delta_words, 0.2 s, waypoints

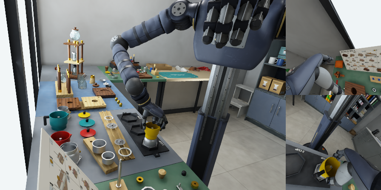R 93 430 754, 0 100 0, 99 0 16, 58, tips 14 11 125, 24 84 126, 6 83 125, -10 40 61, -21 40 55. L 119 2 299, 0 100 0, 50 0 87, 96, tips 15 12 123, 21 -106 124, 4 -106 125, -13 -107 122, -28 -104 102. Base. Camera 538, 4 35 94, 99 -11 0

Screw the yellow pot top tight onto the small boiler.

R right 1 away 2 cw 26 close 15t506541489i498480497m500479495r500500498l501500500 L right 0 B500500500
